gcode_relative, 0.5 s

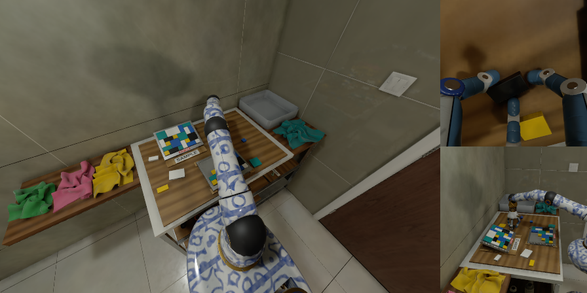R 659 -224 27, 0 -1 -100, 85 52 0, 42, tips 0 -29 147, 25 14 146, -25 15 147. Base. Head -30 48. Camera 8 112 709, 58 -34 -74, -50 -87 0

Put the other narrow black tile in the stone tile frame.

G91 G1 X0.5 Y0.3 Z-0.4 A0.0 B0.0 C0.0 S13.5
M100 (thumb) 0.0 11.9 0.0
M100 (index) -13.6 -8.4 0.0
M100 (middle) 6.2 -4.4 0.3
